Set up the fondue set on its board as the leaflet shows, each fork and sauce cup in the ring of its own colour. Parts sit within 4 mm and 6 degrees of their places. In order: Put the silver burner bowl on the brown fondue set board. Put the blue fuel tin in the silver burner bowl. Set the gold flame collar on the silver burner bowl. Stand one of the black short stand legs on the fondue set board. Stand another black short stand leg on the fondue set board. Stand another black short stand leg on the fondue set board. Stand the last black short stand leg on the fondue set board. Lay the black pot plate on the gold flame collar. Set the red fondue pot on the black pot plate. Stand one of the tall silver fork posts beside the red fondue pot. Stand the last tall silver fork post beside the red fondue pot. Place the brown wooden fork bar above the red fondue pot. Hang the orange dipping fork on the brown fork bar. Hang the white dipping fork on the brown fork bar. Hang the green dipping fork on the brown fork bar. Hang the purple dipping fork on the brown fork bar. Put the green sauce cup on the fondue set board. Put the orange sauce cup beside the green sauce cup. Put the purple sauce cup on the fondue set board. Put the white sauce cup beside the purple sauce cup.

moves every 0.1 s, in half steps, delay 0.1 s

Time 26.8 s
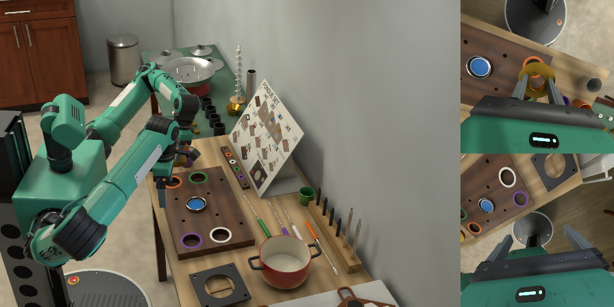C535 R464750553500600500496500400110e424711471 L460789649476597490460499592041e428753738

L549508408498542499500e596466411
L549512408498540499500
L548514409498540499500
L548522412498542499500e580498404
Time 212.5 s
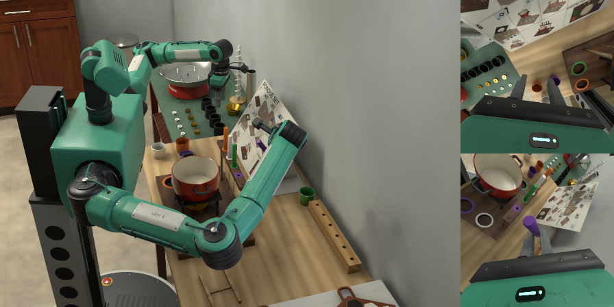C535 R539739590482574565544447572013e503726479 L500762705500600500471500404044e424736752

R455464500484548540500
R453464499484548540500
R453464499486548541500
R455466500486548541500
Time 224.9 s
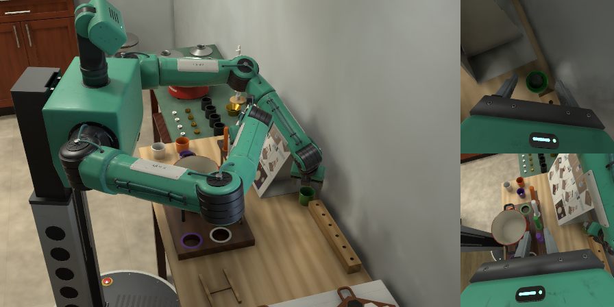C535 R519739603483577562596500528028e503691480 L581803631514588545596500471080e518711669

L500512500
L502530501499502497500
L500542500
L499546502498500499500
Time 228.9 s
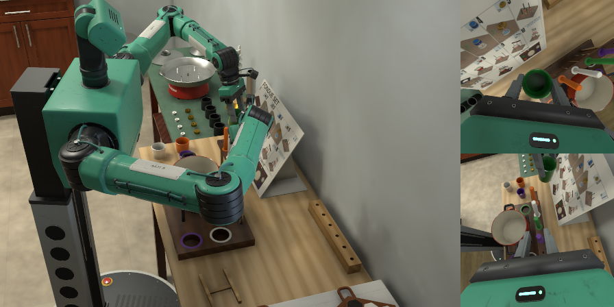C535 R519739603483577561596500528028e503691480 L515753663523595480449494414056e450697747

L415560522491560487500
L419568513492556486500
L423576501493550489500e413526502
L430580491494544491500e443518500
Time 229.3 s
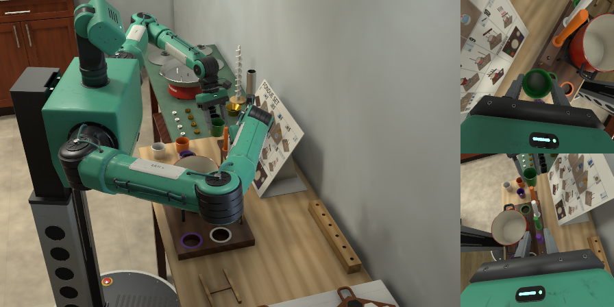C535 R519739603483577561596500528028e503691480 L497767667521591464417497444056e422706752

L440586479495536492500
L450590471497528493500
L461592461498520496500
L469588455498514496500
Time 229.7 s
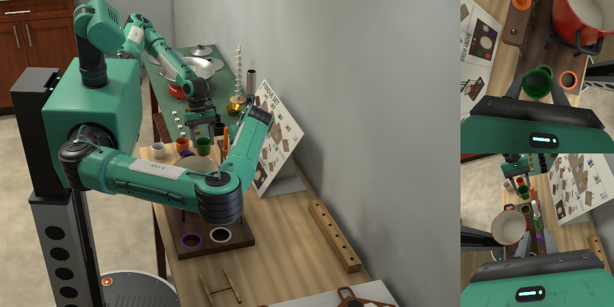C535 R519739603483577561596500528028e503691480 L485787662515589456406500466056e416708752

L477572457499508497500
L485554464e569514492
L492536479
L496518491500500500500
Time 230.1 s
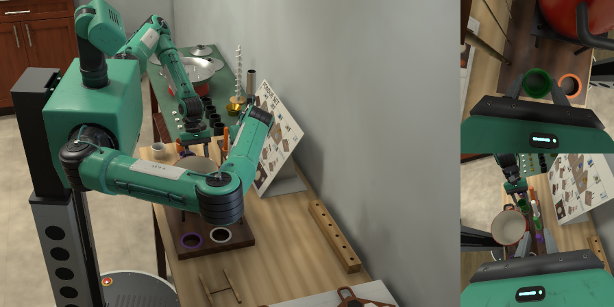C535 R519740603482577561596500528028e503692480 L481802654514588455404501471056e433709751

L498504499
hold
L498498499
hold
hold
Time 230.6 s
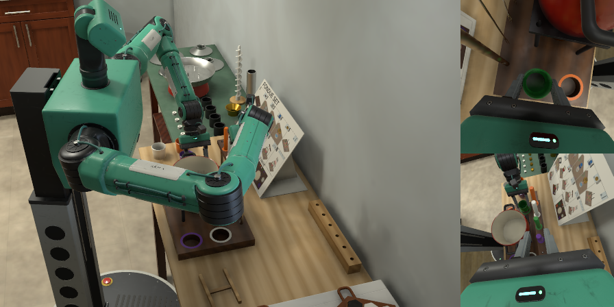C535 R519739603483577561596500528028e503692480 L481804654514588455404501471056e435710750

hold
L498498496
hold
L499498497
hold
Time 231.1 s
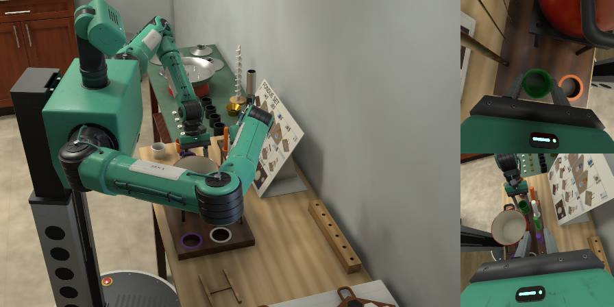C535 R519739603483577561596500528028e503692480 L481804653514588455404501471056e436710750

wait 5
L497502498
L497506498
L497508498
L497508498
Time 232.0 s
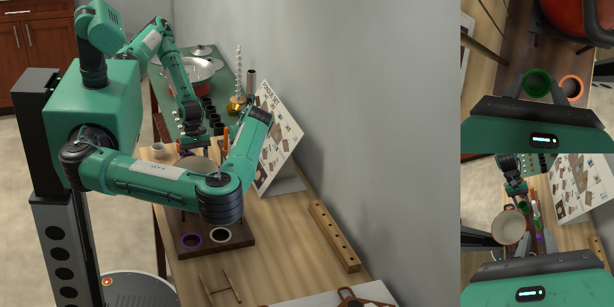C535 R519739603483577561596500528028e503692480 L481805653514588455404501471056e436710750

L497510498501500503500
L498510499
L498510499
L497510498
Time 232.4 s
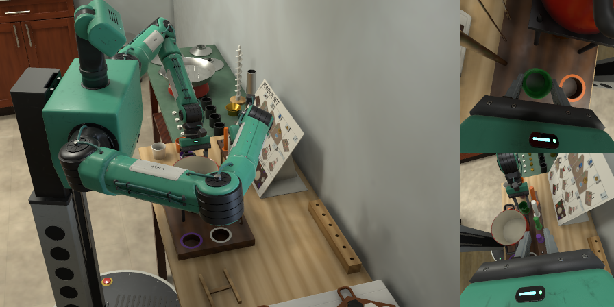C535 R519739603483577561596500528028e503692480 L481807653513588455404500471056e438711750

L497508498
L498508499
L498510499e503508499
L499510497e504512498
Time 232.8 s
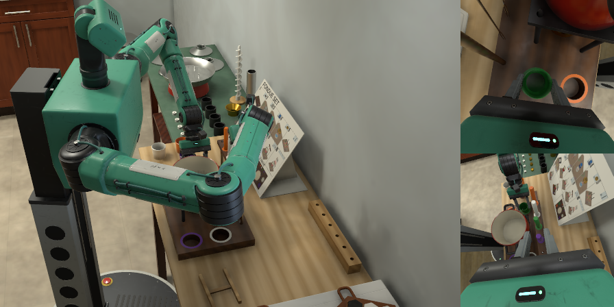C535 R519739603483577561596500528028e503692480 L481810653513588455404500471056e440712749

L497510498
L498508499
L498508499
L498508499
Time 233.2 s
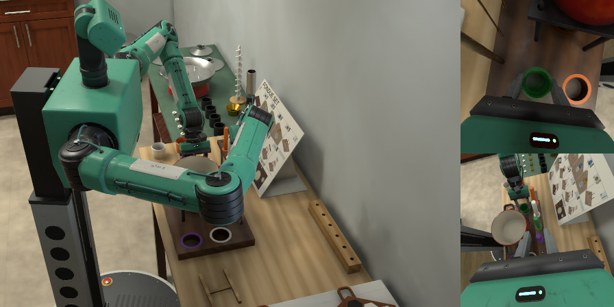C535 R519739603483577561596500528028e503691480 L481812653513588455404500471056e441713749

hold
L498498499
hold
hold
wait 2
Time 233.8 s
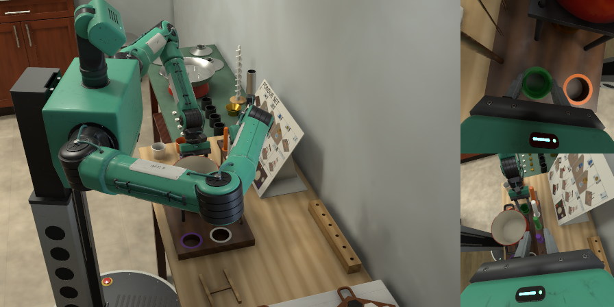C535 R519739603483577561596500528028e503691480 L481813653513588455404500471056e441714749

hold
L498498499501500498514
hold
L497498498500500500500
hold
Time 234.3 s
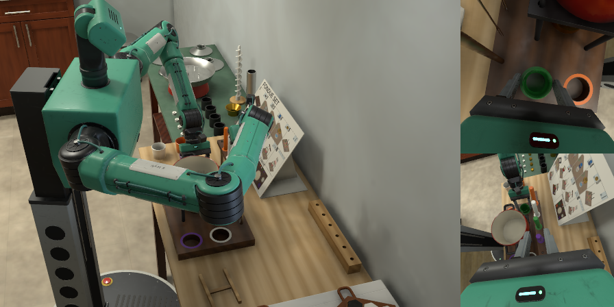C535 R519739603483577561596500528028e503691480 L481813653514588455404500471070e441714749

L499494497
L499480497
L496460502500500500510
L489438517500502500500
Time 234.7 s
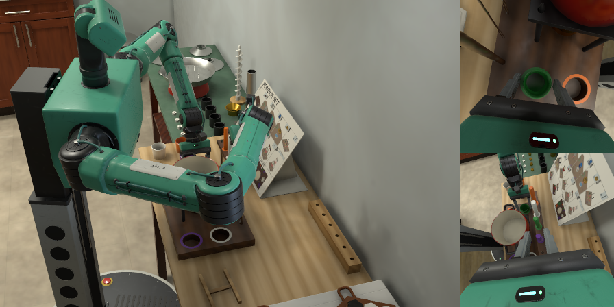C535 R519739603482577561596500528028e503691480 L481810653513588455404500471070e440713749

L483432539
L473454566500502500500
L465484586500504500500
L463500597
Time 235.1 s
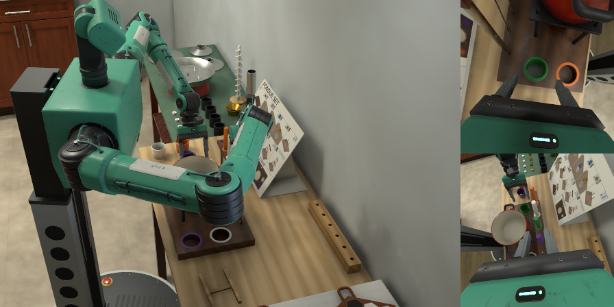C535 R519739603483577562596500528028e503691480 L477799665513588455404500473080e421706752

L463506597500504500500e399472488
L464508598e408476485
L464508598501504498500e419478482
L461508596e430484480
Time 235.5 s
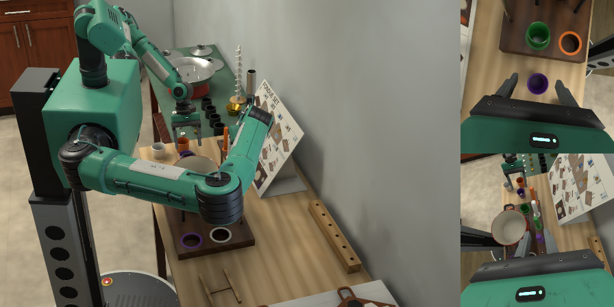C535 R519739603482577561596500528028e503692480 L469801687512588455403500475080e397700749

L464508591500502500500
L471506572500502500500
L479504553
L488502530502502501500
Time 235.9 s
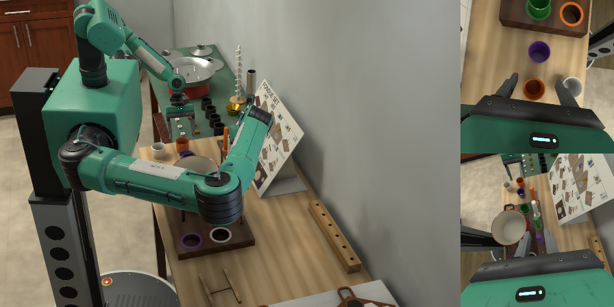C535 R519739603483577561596500528028e503692480 L462803705511588454403500476080e384697745

L493500515
hold
hold
L500514500501500498500
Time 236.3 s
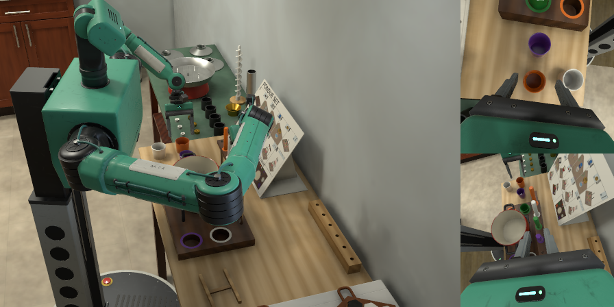C535 R519739603483577561596500528028e503692480 L461803708511588455403500477080e383696744

L502530504
L502542504
L502548501
L498536499
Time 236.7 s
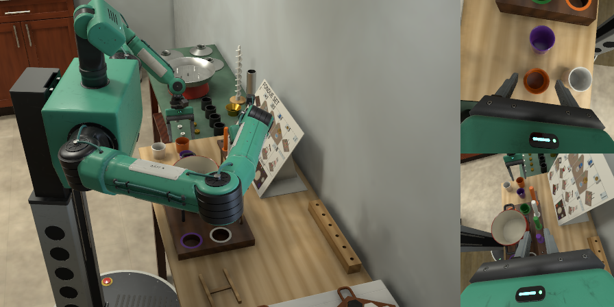C535 R519739603483577561596500528028e503692480 L462810709511588455403501477080e387698746

L497518498e516508505
L497506498e503506502
Le500508500
hold
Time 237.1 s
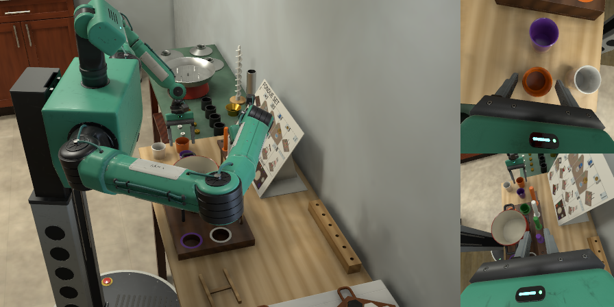C535 R519739603483577561596500528028e503691480 L462815709511588455403501477080e391700747

L498498499500500500473
hold
hold
hold
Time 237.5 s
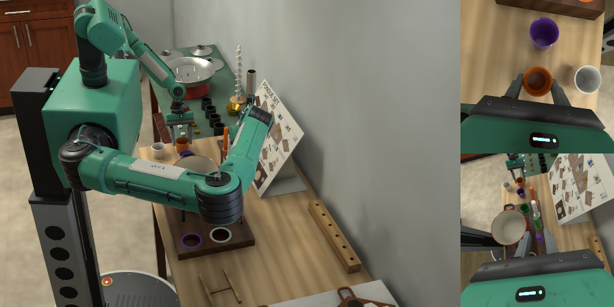C535 R519739603483577561596500528028e503692480 L462815709511588455403501477057e390700747

hold
L498498499500500500495
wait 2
Le512494503
Le525480506
Le533476507
Le533474507
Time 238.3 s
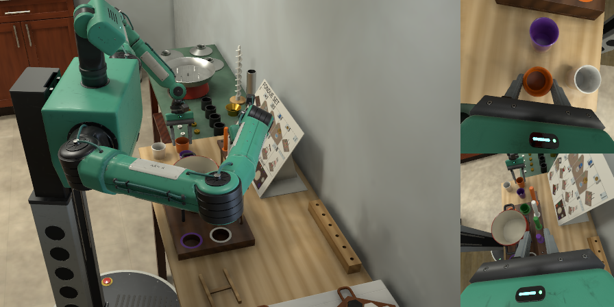C535 R519739603483577561596500528028e503692480 L462815709511588455403501477057e393698748

Le532478506
Le530478505
Le528482504
Le524484503
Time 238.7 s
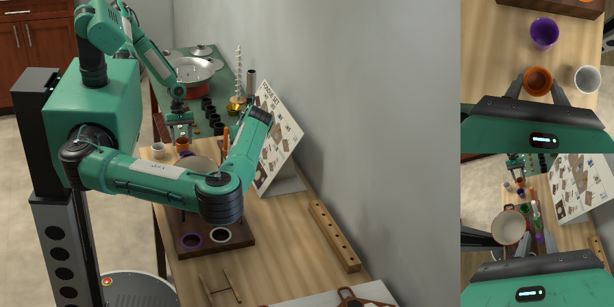C535 R519740603483577561596500528028e503692480 L462815709511588455403501477057e399693749

Le527484503
L498496499e529484502
Le525484502
Le525484502
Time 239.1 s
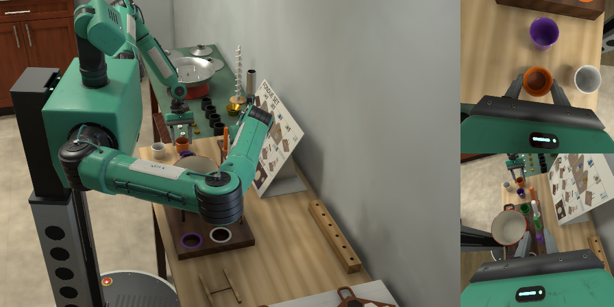C535 R519739603483577561596500528028e503691480 L462815709511588455403500477057e405689749

Le528486501
hold
L498498499503500499500e522492499
Le529486499
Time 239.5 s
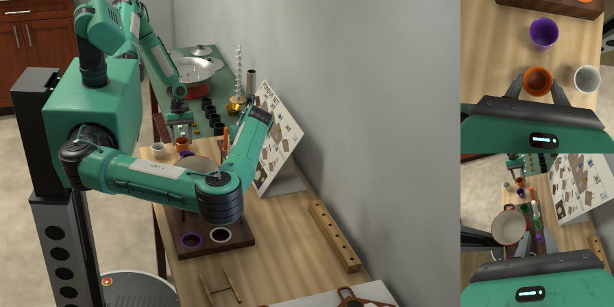C535 R519739603483577561596500528028e503691480 L461815709511588454403500477057e409686750

Le529488499
hold
hold
hold
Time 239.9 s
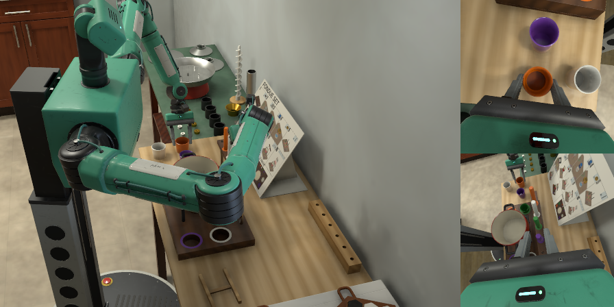C535 R519739603483577561596500528028e503691480 L462815709511589455403501477057e414683749

hold
R497490498e501494503 L498490499e504494500
R497476498e501480503 L499476497e504478500
R499460497e501466503 L498460499e503464499
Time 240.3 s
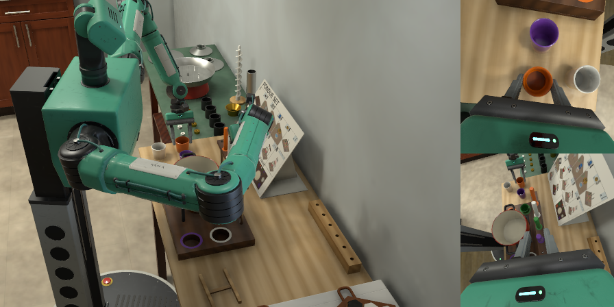C535 R519738603482577561596500528028e503691480 L462813709511589455403501477057e414683749

R498450496e501458503 L498448499e498454499
R497448498e501456503 L497446498e498454499
R497454498e501458503 L497452498e500458500
R498458499e501462503 L498456499e502462501
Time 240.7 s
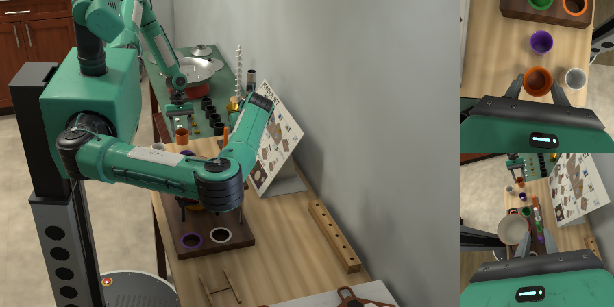C535 R519728603483577561596499528028e503682480 L462803709511589456403501477057e414673749

R498458499e501462503 L498456499e502462501
R497458498e501460503 L499458497e502464501
R497464498e502464501 L499464497e503468502
R498476496e503472502 L498476499e507478504
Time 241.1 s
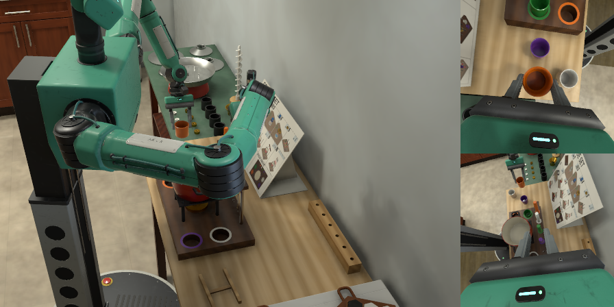C535 R519719603483577561596500528028e503673480 L462794709511589455403501477057e414664749

Le505492503
R498498499
hold
L497494498
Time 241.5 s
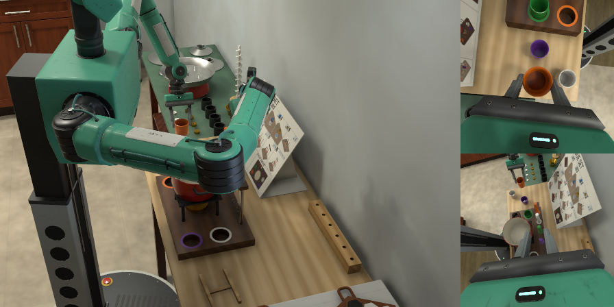C535 R519717603482577561596500528028e503669480 L462793709511589455403501477057e415661750

hold
L497496493500502500500
L497498479498504499500
L494498456498508499500
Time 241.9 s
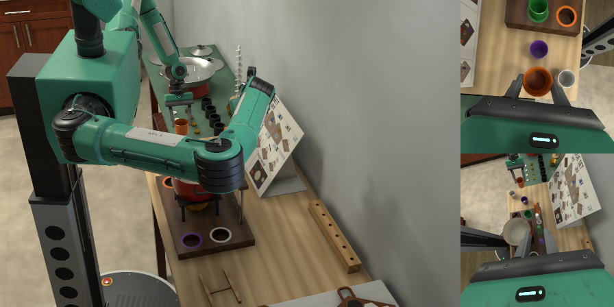C535 R519717603483577561596500528028e503669480 L462792708511589455402501478057e415661749

L491500428500514500500
L490500406500518500500
R498498496 L491500395500520500500
L487500393500520500500
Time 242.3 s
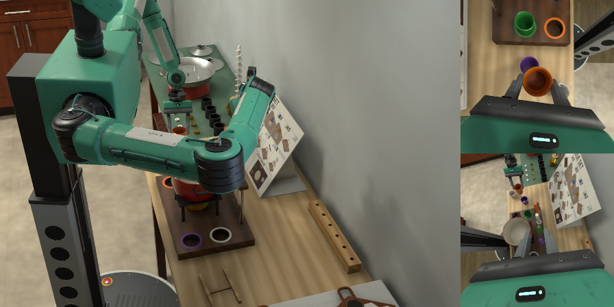C535 R519717603483577561596500528028e503669480 L460793691506588454401501489057e420664750

L487500393500520500500
L488500395498520499500
L488502395498520499500
L488506395500522500500
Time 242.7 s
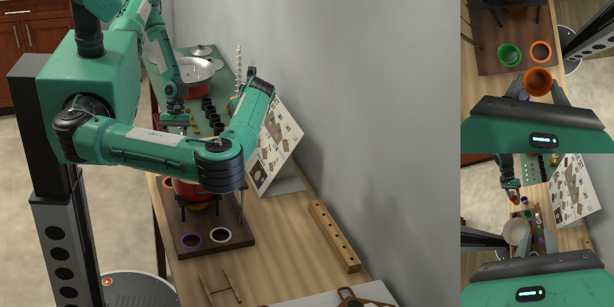C535 R519717603483577561596500528028e503669480 L458793668499588453400501504057e424677752

L490516399500522500500
L491528414500520500500
L491540443500516500500
L494540472500510500500
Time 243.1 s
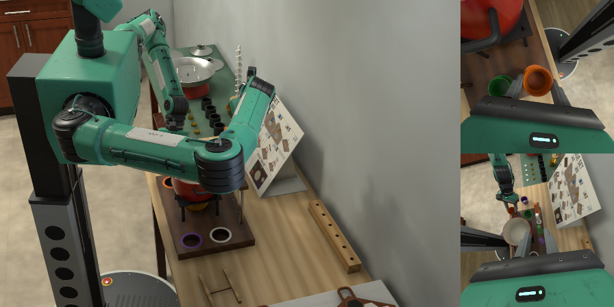C535 R519717603483577561596500528028e503669480 L456798648491588453402501520057e428702749

L495528490
L498514499500502500500
L498504499
hold
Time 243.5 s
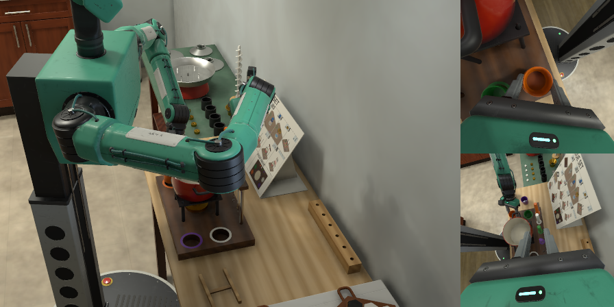C535 R519717603483577561596500528028e503669480 L456804647489588454403500523057e429711747

hold
L498498499
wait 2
L498500499
L500506500
L502508501
L502508501502500501500
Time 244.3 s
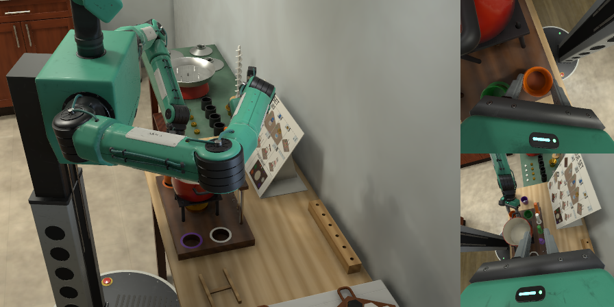C535 R519717603483577561596500528028e503669480 L456805647489588454403500523057e429712747

L500508500
L498510499
L498510499
L498510499
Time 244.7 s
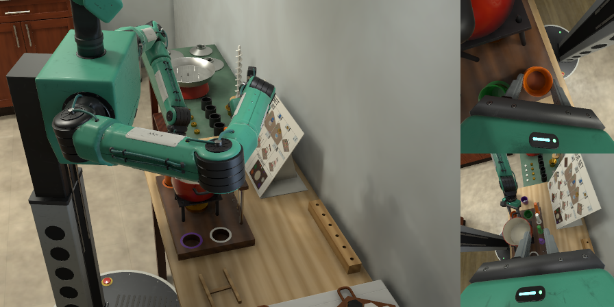C535 R519717603483577561596500528028e503669480 L457807647489588454403500523057e429713746

L498508499
L498508499
L498510499
L497510498
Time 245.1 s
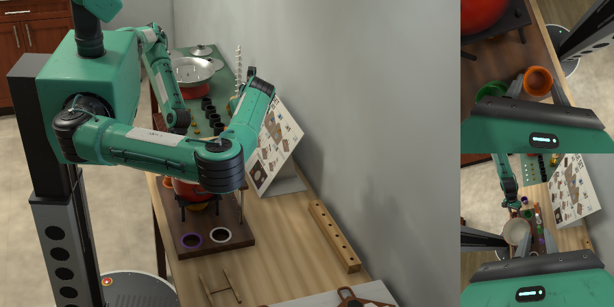C535 R519717603483577561596500528028e503669480 L457810647489588454403500523057e429715746

L497510498
L498508499
L499508497
L499510497
